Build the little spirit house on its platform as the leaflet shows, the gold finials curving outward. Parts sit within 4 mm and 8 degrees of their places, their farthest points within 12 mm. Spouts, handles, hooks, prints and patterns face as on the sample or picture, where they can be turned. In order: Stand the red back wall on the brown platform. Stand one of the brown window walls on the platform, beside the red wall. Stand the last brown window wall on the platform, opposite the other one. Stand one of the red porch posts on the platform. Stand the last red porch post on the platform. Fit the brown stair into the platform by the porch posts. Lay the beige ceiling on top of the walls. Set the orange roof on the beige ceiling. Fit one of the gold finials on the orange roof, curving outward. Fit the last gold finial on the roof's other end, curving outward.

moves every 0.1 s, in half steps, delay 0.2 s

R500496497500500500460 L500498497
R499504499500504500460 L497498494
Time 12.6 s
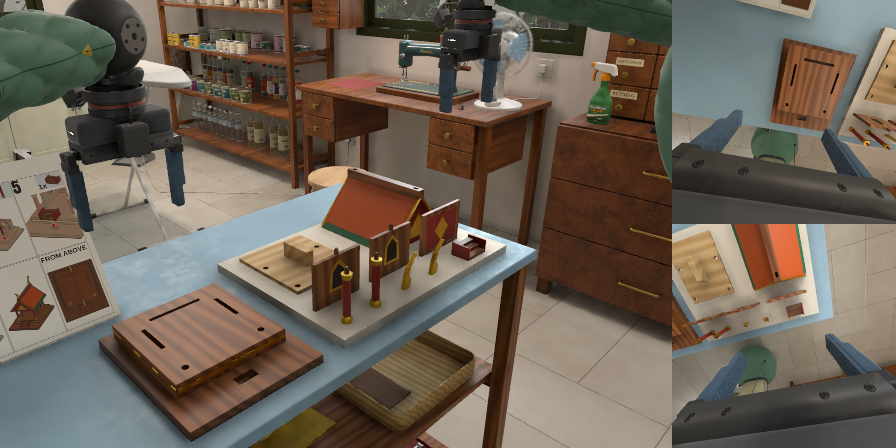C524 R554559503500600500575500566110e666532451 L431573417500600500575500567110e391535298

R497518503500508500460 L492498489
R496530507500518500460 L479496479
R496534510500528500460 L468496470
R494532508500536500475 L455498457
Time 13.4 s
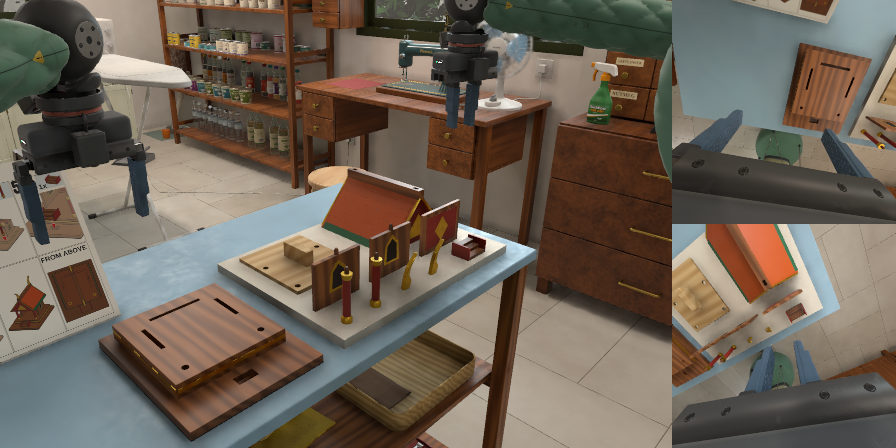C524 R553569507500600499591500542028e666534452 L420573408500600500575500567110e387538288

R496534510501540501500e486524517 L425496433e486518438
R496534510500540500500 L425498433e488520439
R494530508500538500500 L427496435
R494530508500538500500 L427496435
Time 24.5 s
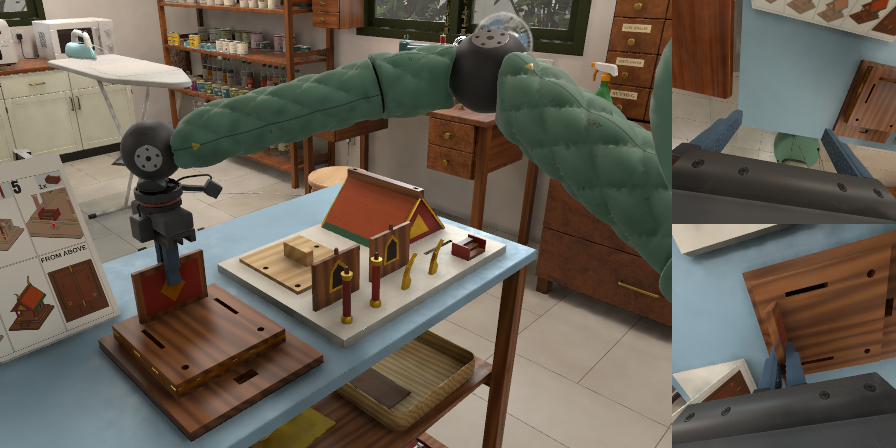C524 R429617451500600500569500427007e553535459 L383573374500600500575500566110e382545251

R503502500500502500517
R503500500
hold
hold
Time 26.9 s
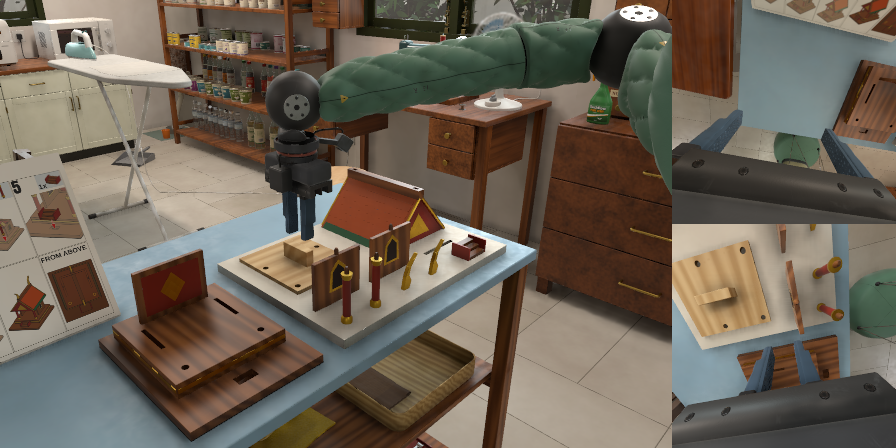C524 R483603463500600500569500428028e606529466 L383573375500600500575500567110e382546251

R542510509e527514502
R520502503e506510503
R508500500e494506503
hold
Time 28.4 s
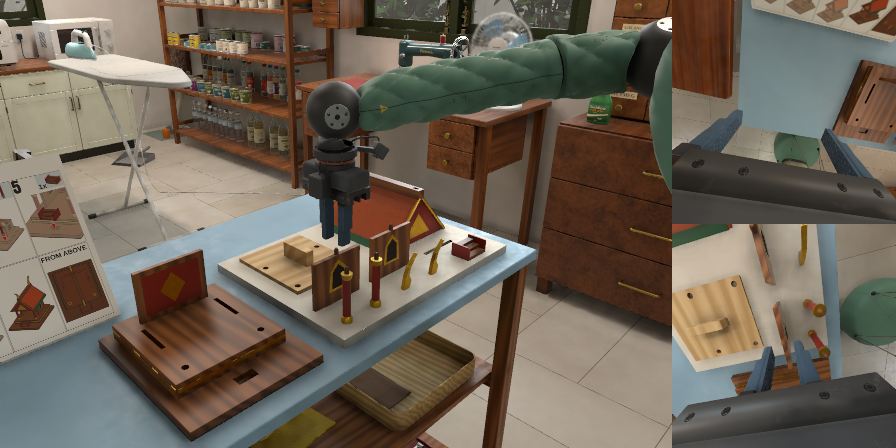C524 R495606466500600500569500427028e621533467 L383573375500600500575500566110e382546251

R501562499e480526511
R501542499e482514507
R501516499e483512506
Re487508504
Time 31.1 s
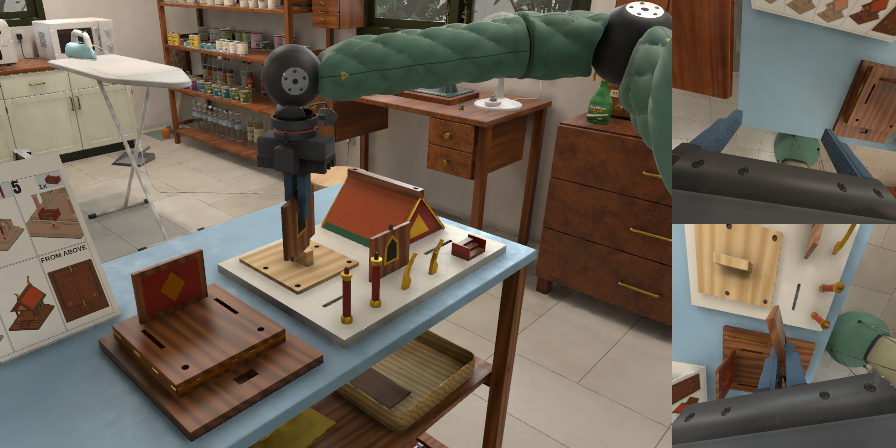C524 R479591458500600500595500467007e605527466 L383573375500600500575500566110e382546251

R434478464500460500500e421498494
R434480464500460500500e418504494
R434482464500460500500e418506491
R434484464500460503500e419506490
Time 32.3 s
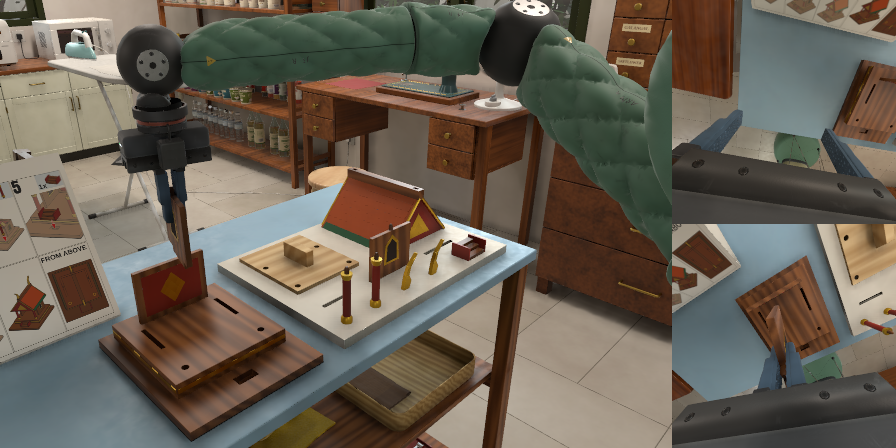C524 R436583435500600500586500551007e561526458 L383573375500600500575500566110e382546251

R465566479499480501500e445546495
R485584490499490501500
R497590497
R503584500
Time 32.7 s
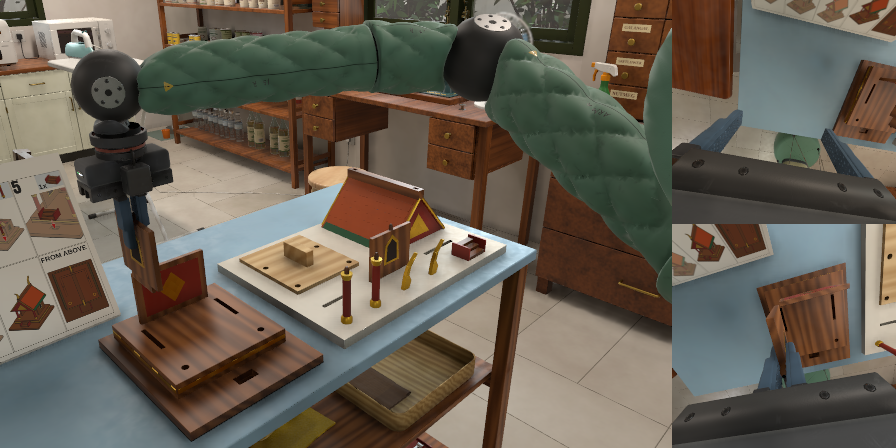C524 R425592429500600501573500568007e550531455 L383573375500600500575500566110e382545251

R503560500
R504538499
R501512499
R503502500
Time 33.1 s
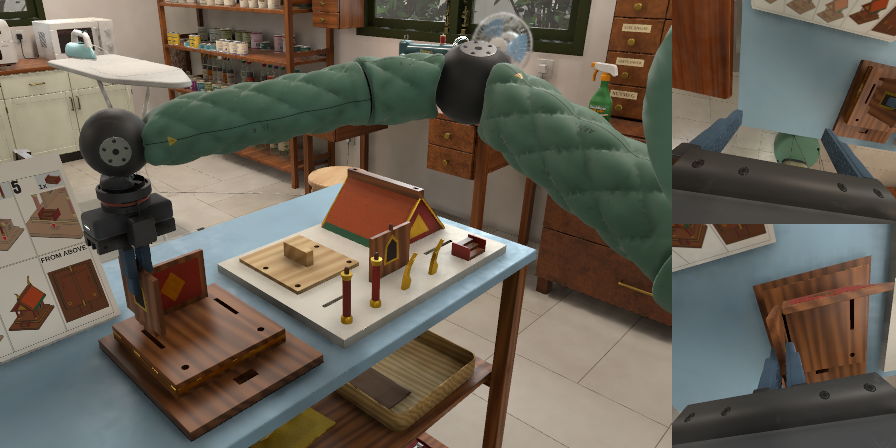C524 R424609429500600500572500569007e548540458 L383573375500600500575500566110e382545251

hold
hold
hold
hold
hold
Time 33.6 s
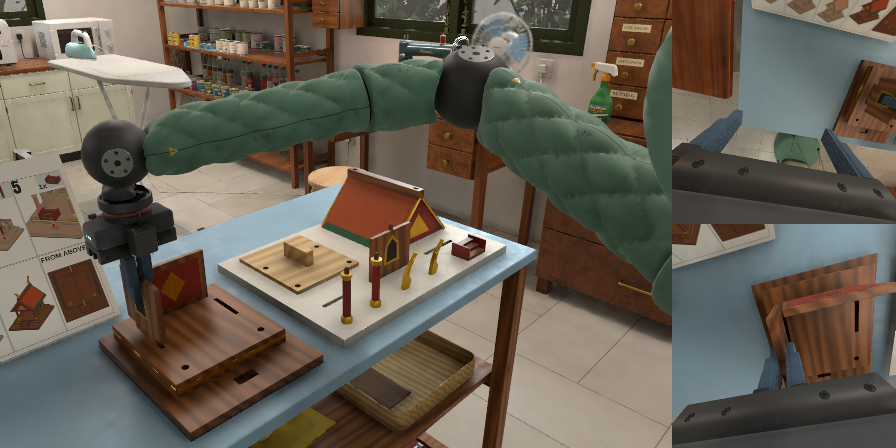C524 R424611429499600500572500569007e548541458 L383573375500600500575500567110e382545251

R506496500
hold
R503496500
hold
R503498500
R506500503
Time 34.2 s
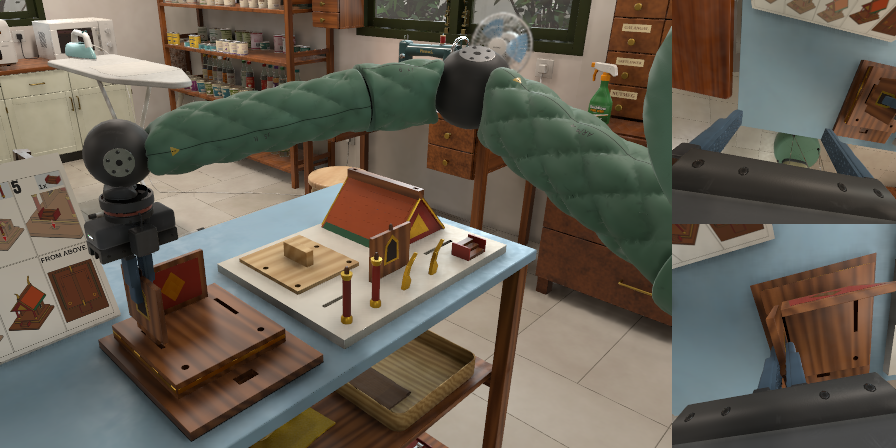C524 R425611429499600500572500569007e548541458 L383573375500600500575500566110e382545251

R506504506
R506508506
R506512503e487512499
R504514501
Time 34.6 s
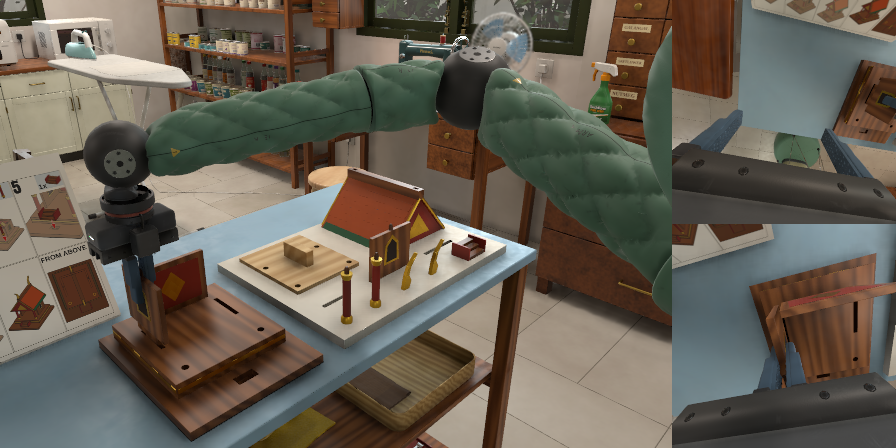C524 R425612430499600500572500569007e548541458 L383573375500600500575500567110e382545251

R501514499
R501516499
R503520500
R503520500
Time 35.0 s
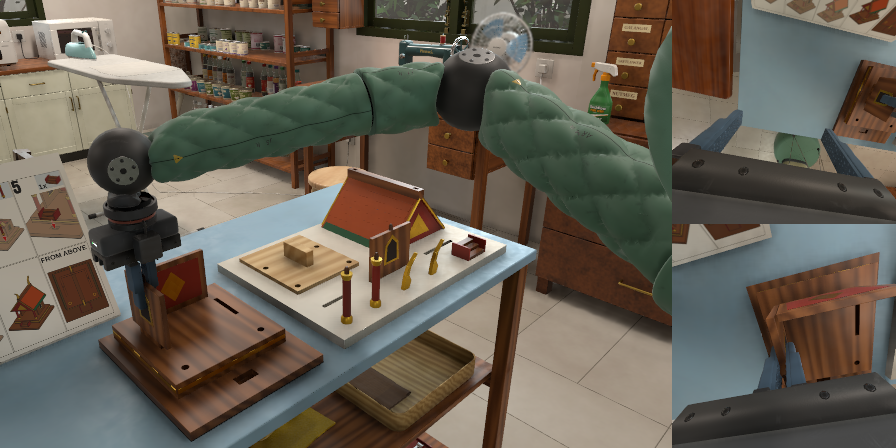C524 R425615430499600500572500569007e548542459 L383573374500600500575500566110e382545251

R503520500
hold
R503514500
hold
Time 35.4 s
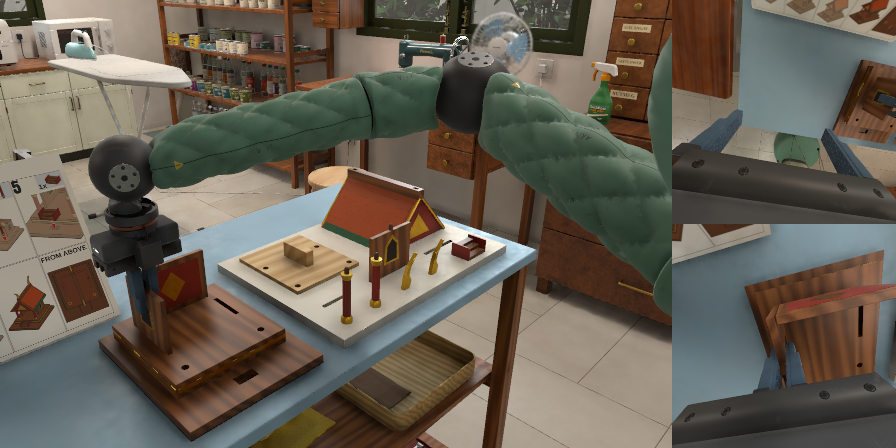C524 R425617430499600500572500569007e548543459 L383573375500600500575500566110e382545251

hold
R503506500
R503502500500500500517
R503500500
hold
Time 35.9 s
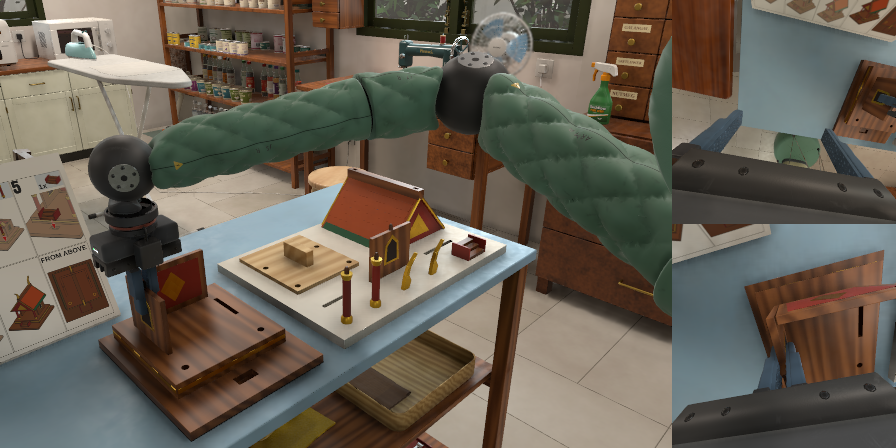C524 R425617430500600500572500569007e548543459 L383573375500600500575500567110e382545251

hold
R504492499
R504480499
R501464499
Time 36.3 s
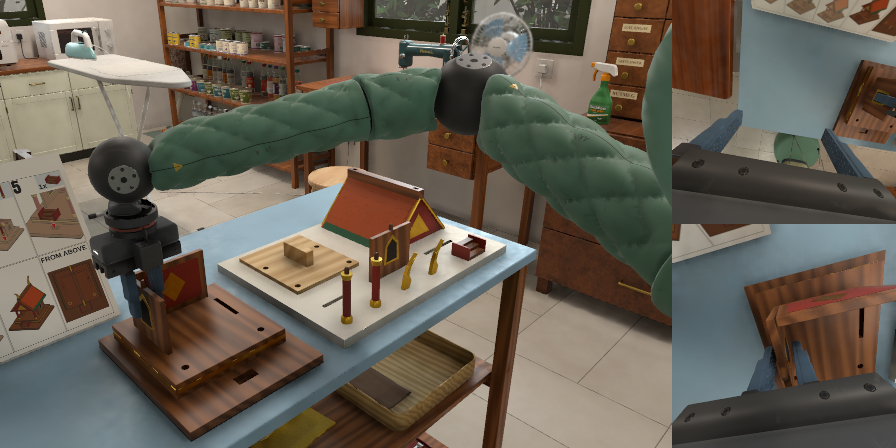C524 R425617430500600500572500569024e548543459 L383573375500600500575500566110e382545251

R501440499
R503424500e493472487
R511424506
R523438511500504500500
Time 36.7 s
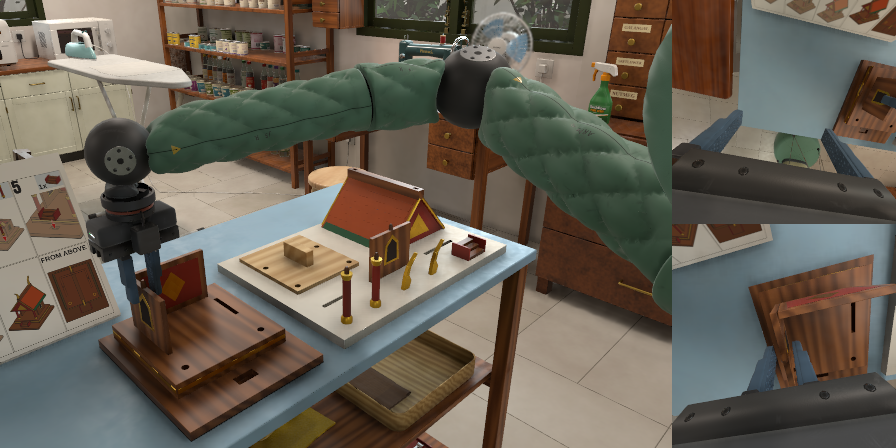C524 R425609430500600500572500569024e548541458 L383573375500600500575500566110e382545251

R547452527500514500500
R570460543500522500500
R583468550500530500500e569488522
R585474549500536500500e572488519
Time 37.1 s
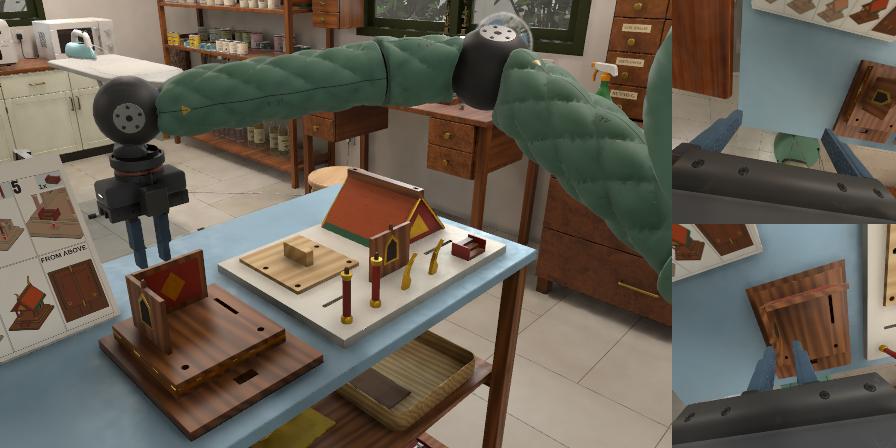C524 R431597434500600500576500564024e554534458 L383573375500600500575500566110e382545251

R582478546500540500500e569492516
R582482549500540500500e571500517
R583484550500540500500e569500516
R582486549499538499500e566502513
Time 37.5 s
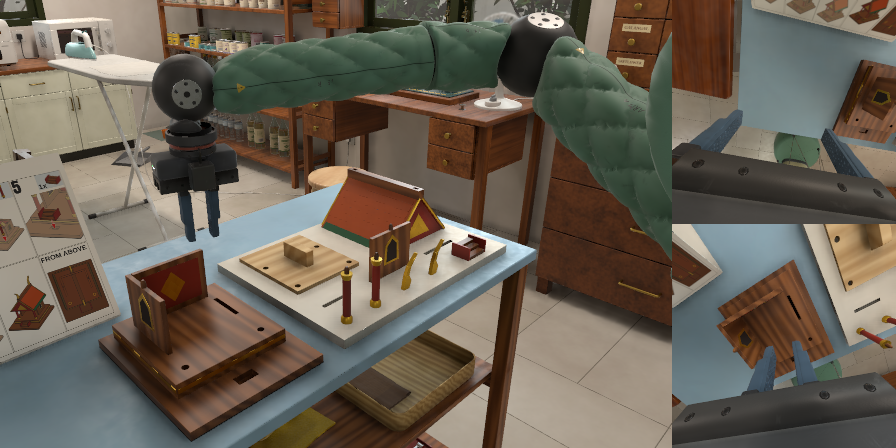C524 R446593443499600500589500547024e571530463 L384573375500600500575500567110e382546251

R582488549499540499500e568504512
R582490549500538500504e568506509
R583490550500538500500e571508509
R585490549500538500500e571508506
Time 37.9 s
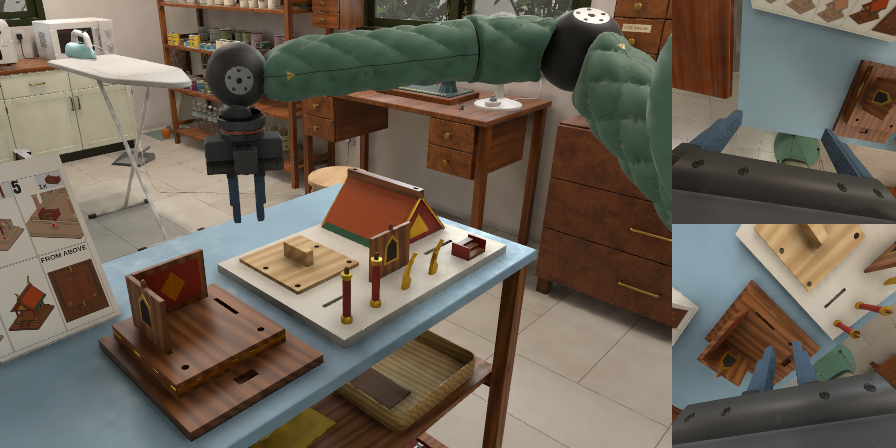C524 R464590454500600500599500517024e588529466 L383573375500600500575500567110e382546251

R583490550500540500500e569508505
R585494549500540500500e566510502
R583496550500540500500e566514502
R580498547500538500500e562516500
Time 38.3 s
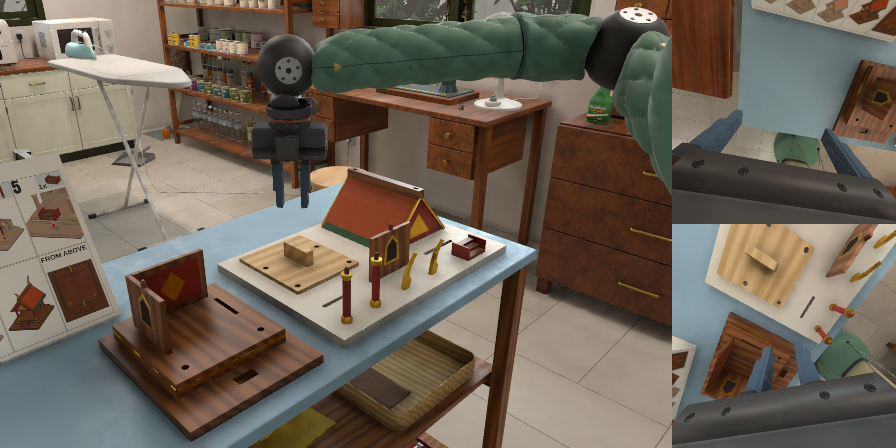C524 R478589463499600500600501493028e605529467 L383573375500600500575500566110e382546251

R582500549499538499500e561516499
R582504549499538499500
R580508547500538500500
R579514546500538500500
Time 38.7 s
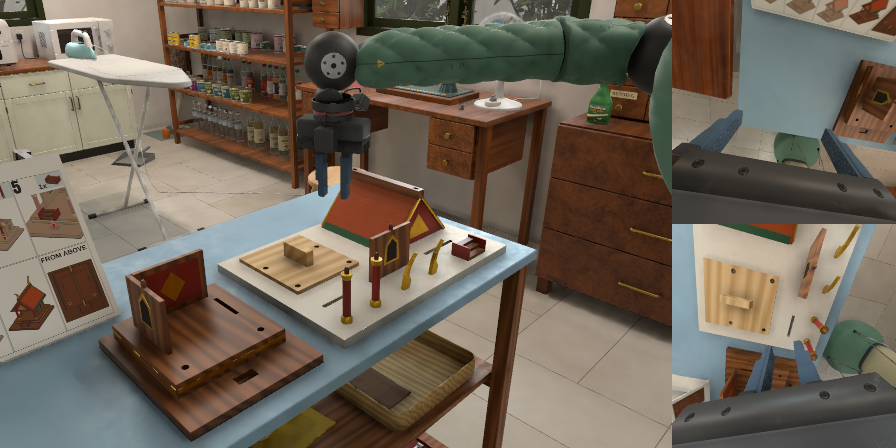C524 R497589475500600500593500462028e622532466 L383573375500600500575500566110e382546251

R578524544500540500500e552524496
R572534541501538499500e547524496
R563550536501532499500e538530499
R549560527500522500500e527534502
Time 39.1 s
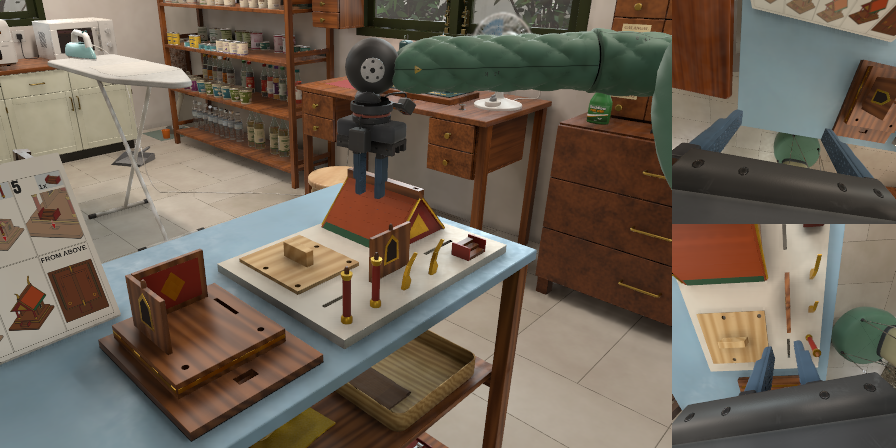C524 R512594485499600500579500438028e636537465 L384573375500600500575500567110e382546251

R530554516500512500500
R513538507500506500500
R503518500
hold
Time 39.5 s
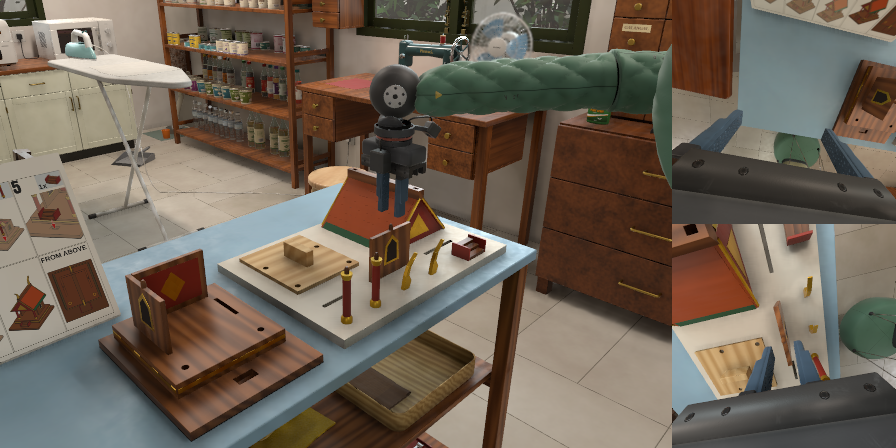C524 R521605490500600500569500428028e645543464 L384573375500600500575500567110e382546251

hold
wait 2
R500496497
R499496496
hold
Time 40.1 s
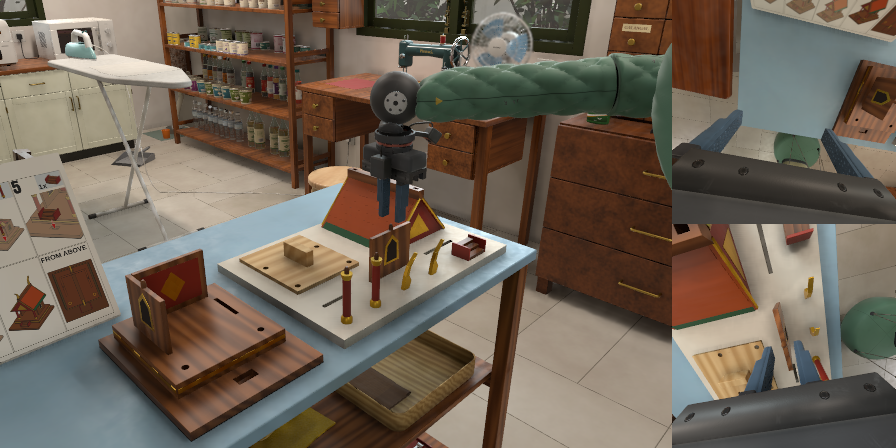C524 R521607490500600500569500427028e645544465 L384573375500600500575500566110e382546251

R499496496
hold
hold
R501512499
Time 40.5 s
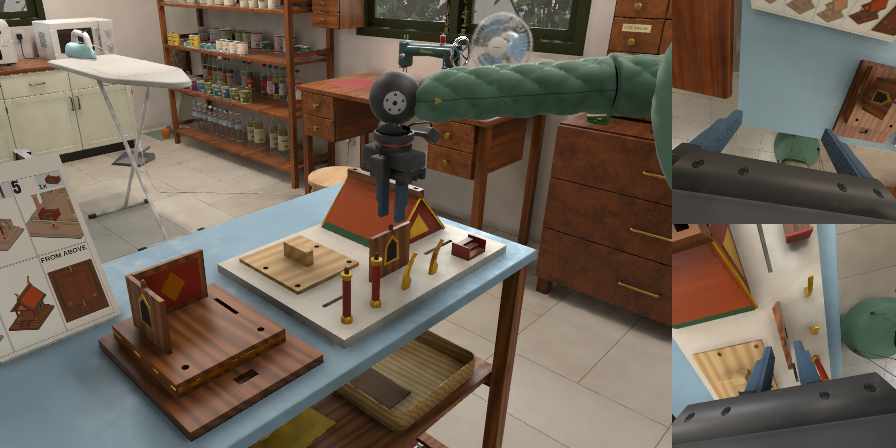C524 R521607490500600500569500427028e645544465 L384573375500600500575500566110e382546251

R503528500
R503552500
R500566500e480518511
R501560499
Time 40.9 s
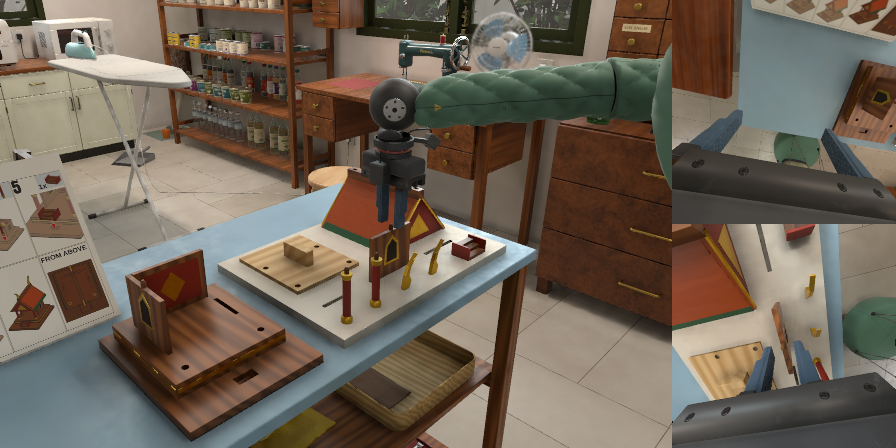C524 R521610490500600500569500428028e645545465 L384573375500600500575500566110e382546251

R500540497
R501516499
R501502499
hold
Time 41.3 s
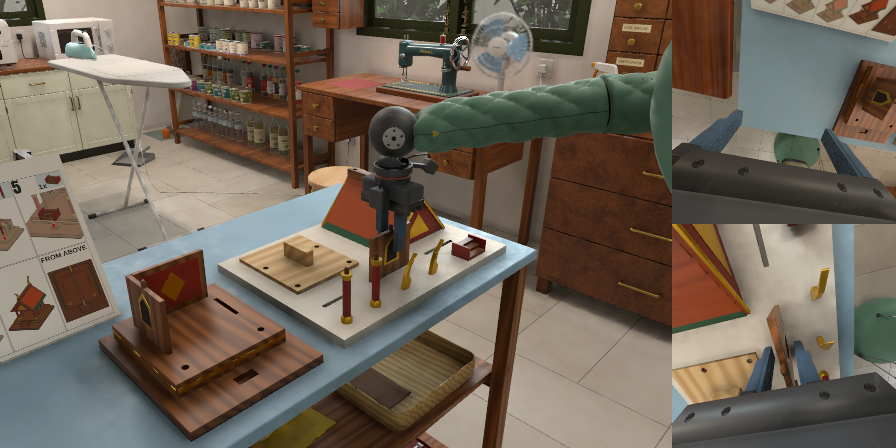C524 R521622490500600500569500428028e644548466 L384573375500600500575500566110e382546251

R500496497501500499472
hold
R500496497500500500500
hold
